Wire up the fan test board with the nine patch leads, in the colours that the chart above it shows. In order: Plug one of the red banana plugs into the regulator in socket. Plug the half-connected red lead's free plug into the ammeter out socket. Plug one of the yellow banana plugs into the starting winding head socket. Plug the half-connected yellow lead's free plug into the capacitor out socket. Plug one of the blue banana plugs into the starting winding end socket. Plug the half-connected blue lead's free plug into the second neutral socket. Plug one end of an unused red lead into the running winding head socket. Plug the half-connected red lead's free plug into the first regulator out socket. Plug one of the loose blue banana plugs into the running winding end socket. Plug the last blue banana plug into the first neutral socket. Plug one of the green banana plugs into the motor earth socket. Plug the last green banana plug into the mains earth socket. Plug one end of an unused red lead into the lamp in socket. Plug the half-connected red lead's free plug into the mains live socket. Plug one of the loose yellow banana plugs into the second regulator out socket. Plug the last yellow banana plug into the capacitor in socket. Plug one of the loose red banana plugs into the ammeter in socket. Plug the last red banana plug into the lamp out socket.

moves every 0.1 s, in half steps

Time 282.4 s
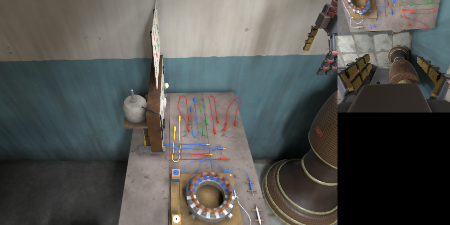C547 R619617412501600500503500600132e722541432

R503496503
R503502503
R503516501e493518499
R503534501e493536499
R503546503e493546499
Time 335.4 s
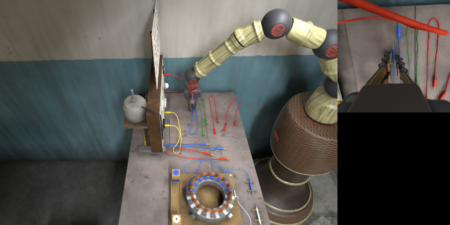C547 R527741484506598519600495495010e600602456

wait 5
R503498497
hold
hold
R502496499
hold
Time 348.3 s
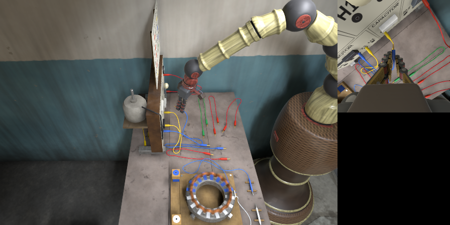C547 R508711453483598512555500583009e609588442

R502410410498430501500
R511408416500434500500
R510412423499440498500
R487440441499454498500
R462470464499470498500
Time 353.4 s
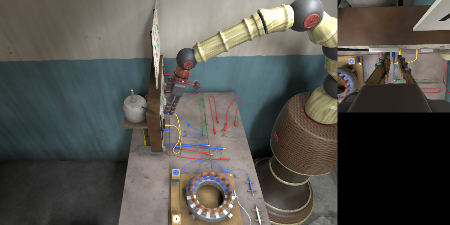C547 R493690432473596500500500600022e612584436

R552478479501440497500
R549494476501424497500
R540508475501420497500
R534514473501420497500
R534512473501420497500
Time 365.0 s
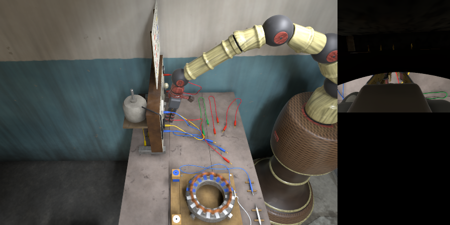C547 R492727450479598501503500600011e596603444

hold
R507496501e486500502
Re483500500
Re481504501
Re481506501
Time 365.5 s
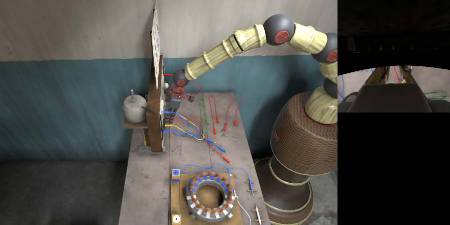C547 R492726450478598501503500600023e597602444

Re481506501
hold
hold
R512482502
R524462501500496500500
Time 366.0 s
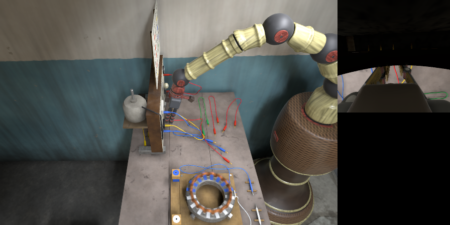C547 R492726450478598501503500600023e597601444

R536430498498482501500
R548406496499466503500
R550388497499446503500
R553384493499432503500
R554394484501426502500
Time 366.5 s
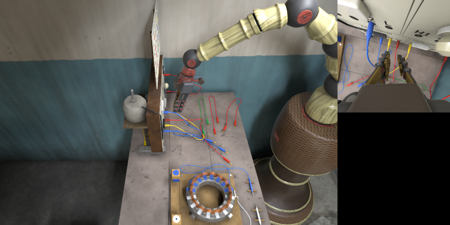C547 R504702448476597492467500594023e613584445

R560414471502424499500
R567442453503424497500
R575468439506424498500
R582492426508424499500
R587508417511426500500
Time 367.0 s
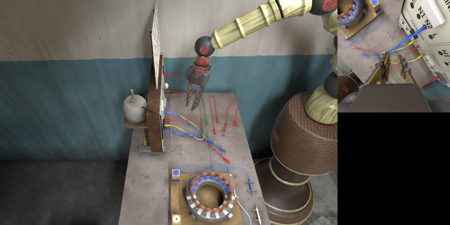C547 R522689435485597483414496551023e626574442

R589524410513428499500
R586534409512430502500
R585544411510432503500
R585550416507434501500
R579560423504432500500
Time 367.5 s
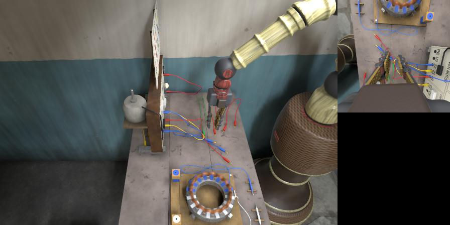C547 R544699411494599487401492489023e635571432

R572572432501432497500
R557590449498436490500
R540604466496444484500
R523610482497460486500
R513602490496474491500
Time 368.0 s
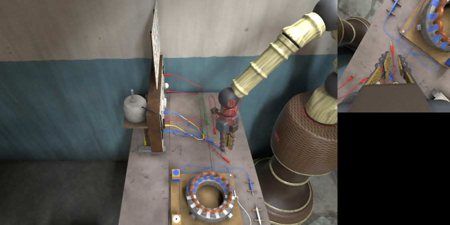C547 R557725398509599486420499439023e623581425

R510574498
R507546501
R505518502498500501500
hold
R499496503
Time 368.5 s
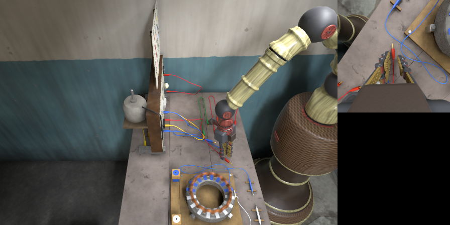C547 R559737397512598485424500435023e616588423

hold
hold
hold
R504502500500498500500
R508508499
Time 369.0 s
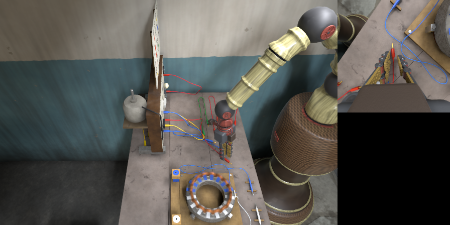C547 R559737397513598485425500434023e616588423

R508516499500498500500
R506518500501498502500
R504516500
R503510501
R501504502
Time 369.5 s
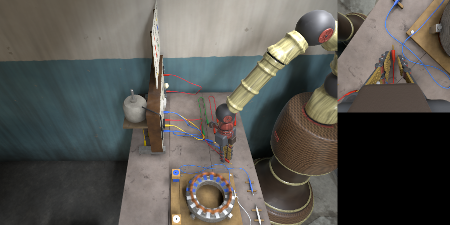C547 R559741397512598486425500434023e615590422

Re476504495
hold
hold
R501502502498500501477
R501500502
hold
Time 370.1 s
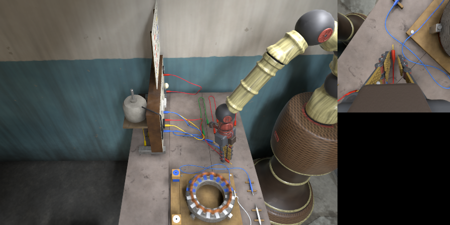C547 R559741397512598486425500434023e614590422

hold
hold
R501500502
hold
hold
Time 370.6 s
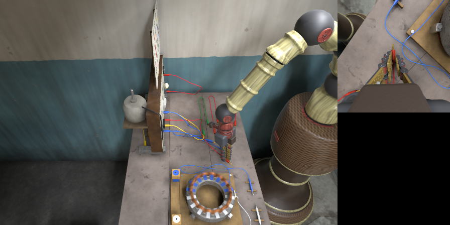C547 R559742397512598486425500434010e614590422

hold
R503478501
R504454505500502500500
R508420514498510501500
R513396527497522503500
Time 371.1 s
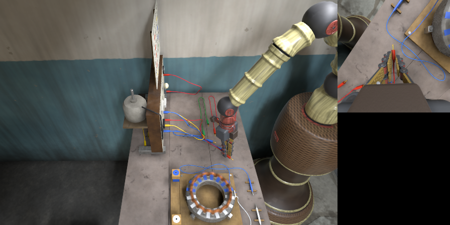C547 R560730399510598485422499438010e619584424

R519376542495534504500
R523372556495542504500
R523378573496548506500
R519394589498550505500
R514420609499548507500
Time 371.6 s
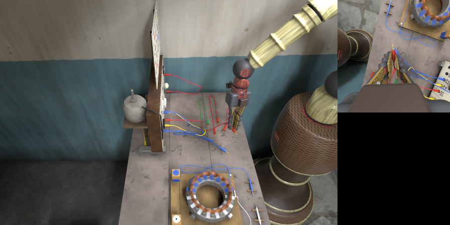C547 R565702414498598479405492470010e646566436

R507444624499546507500
R504468637500544506500e537484532
R499484641502542506500e517492530
R482500637503548507500e497500529
R466516628504556509500e479508528
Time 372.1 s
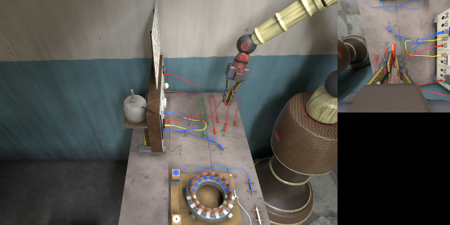C547 R564694448483597482402485511010e657562444

R436532604506566510500e451518524
R414546576507574512500e430522518
R410548545510568513500
R419542524509556511500
R427538512506550510500
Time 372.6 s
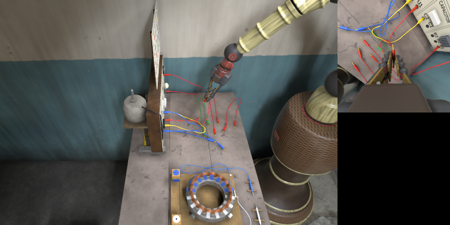C547 R542707467469595504429474565010e641568448

R430536513506550510500
R431538517507548508500e430550492
R430538518507548508500
R425542524509554507500
R418542531511562506500
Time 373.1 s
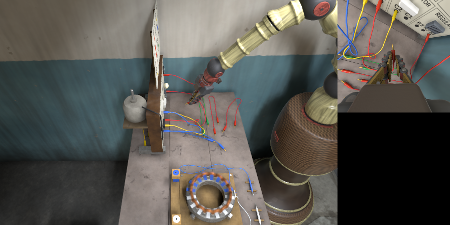C547 R523717473471592525468466588010e623580446

R414548539510564504500
R413546553510558504500
R422536564508546503500
R443520571505526502500
R464506571
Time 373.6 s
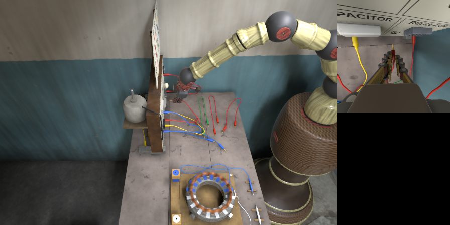C547 R503727488484590541504459591010e601601448

R481498564
R488496550
R488498529501500502500
R489500509
R496500500
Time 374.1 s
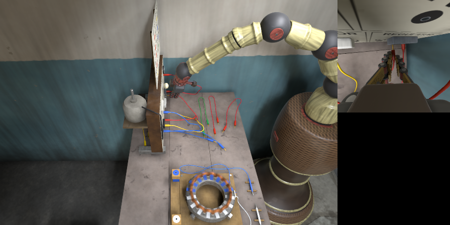C547 R500727497483590541505459591010e598605453

hold
hold
R503496501
Re496528500
R494496500500502500500
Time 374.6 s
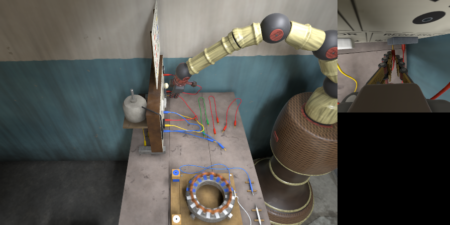C547 R500727497483590541505459591010e598605453

R489494500498502501500
R491496499
R494498500
R492496501
R489494500
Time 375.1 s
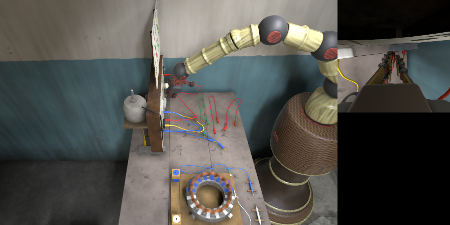C547 R497727497483590540505460591010e597608454

hold
R498496501
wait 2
R494496502
R487494501
R482494503502502504500
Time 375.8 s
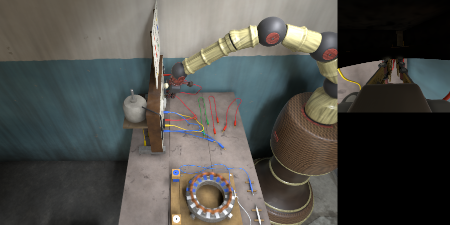C547 R495727497483590540505460592010e595609454

R480492504501500508500
R483490505503494518500
R481488506502490527500
R483488505501492523500
hold
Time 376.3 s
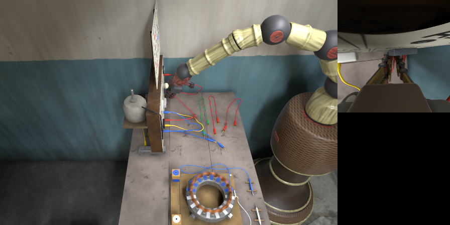C547 R493727497471587540506460592010e598607454

hold
R493492503502500504513
R501494502501500502500
R503496501
hold
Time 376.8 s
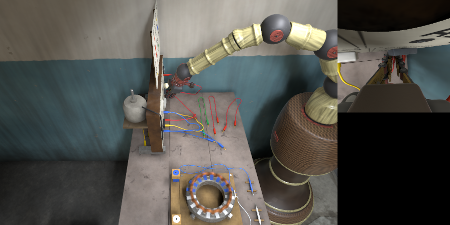C547 R493727497472587540506460592011e599607454

R505496502
hold
hold
hold
hold
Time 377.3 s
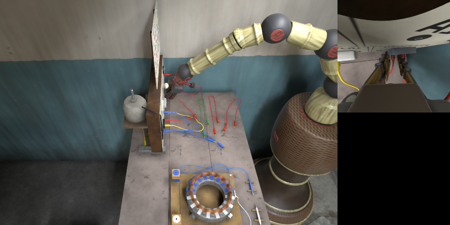C547 R493727497471587540506460591023e599606454

hold
R502496499
hold
R503494497
Re493518499
R501496497
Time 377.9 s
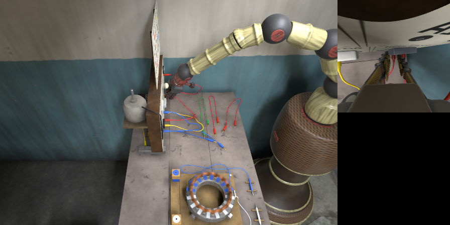C547 R493727497471587540506460591023e600606454

hold
hold
R515482494
R528470484497494499500
R540468464490476496500
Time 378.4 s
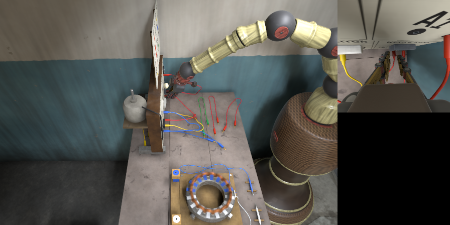C547 R495724495470587539505461592023e602603453

R547478451482456492500
R551488445484446492500
R554498441488442492500
R559506437492438490500
R566506430494436491500
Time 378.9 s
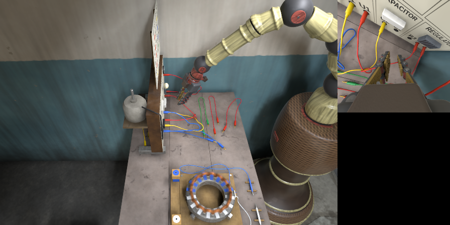C547 R511722479465593510453473584023e613590454

R573506425497434493500
R581506417499428492500
R587506411501422491500
R591506405501418491500
R593506404501418491500
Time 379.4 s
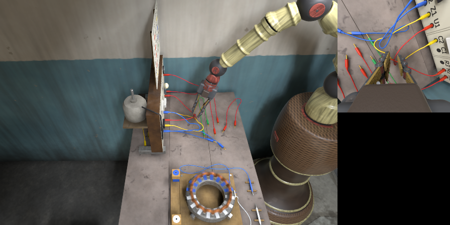C547 R533724456472595488409477535023e624583450

R590506403501418491500
R585504401503418490500
R574502401503418486500
R565500400505418481500
R548512405506424478500
